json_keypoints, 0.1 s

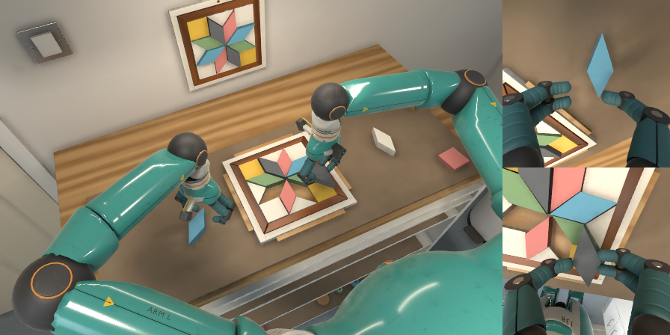R 446 -36 72, -1 -1 -100, 31 -95 0, 31, tips 0 -26 130, 12 22 131, -12 23 131. L 465 252 54, 0 1 -100, 67 74 0, 40, tips 0 29 130, 12 -28 131, -12 -28 131. Base. Camera 42 270 778, 56 -18 -81, -39 -92 -6
{"right": {"points": [447.2, -35.4, 192.3, 438.1, -11.8, 72.3, 453.8, -60.7, 72.4], "thumb": [0.0, -25.7, 130.1], "index": [11.5, 22.3, 130.8], "middle": [-11.5, 23.2, 131.1]}, "left": {"points": [464.8, 250.8, 174.5, 484.9, 273.6, 54.6, 444.6, 229.5, 54.3], "thumb": [0.0, 29.2, 129.7], "index": [11.5, -27.5, 131.0], "middle": [-11.5, -27.6, 131.0]}, "base": [0.0, 0.0, 0.000]}

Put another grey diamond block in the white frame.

{"right": {"points": [442.9, -0.2, 188.2, 436.0, 16.9, 68.2, 449.2, -17.2, 68.2], "thumb": [0.0, -16.1, 125.7], "index": [11.5, 15.1, 127.8], "middle": [-11.5, 14.4, 127.1]}, "left": {"points": [460.9, 275.2, 172.7, 479.9, 299.1, 52.9, 441.7, 253.0, 52.6], "thumb": [0.0, 28.7, 129.8], "index": [11.5, -27.0, 130.9], "middle": [-11.5, -26.9, 130.8]}, "base": [0.0, 0.1, 0.000]}
